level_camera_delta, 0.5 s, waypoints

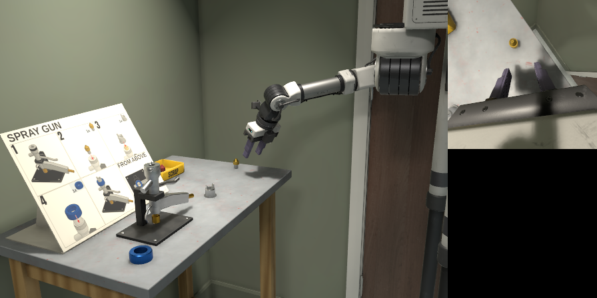R 82 413 1460, -31 87 39, 78 0 62, 46. Base. Camera 1284, -1 26 96, 100 3 0

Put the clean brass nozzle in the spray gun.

R488500511500500500500 B500500500
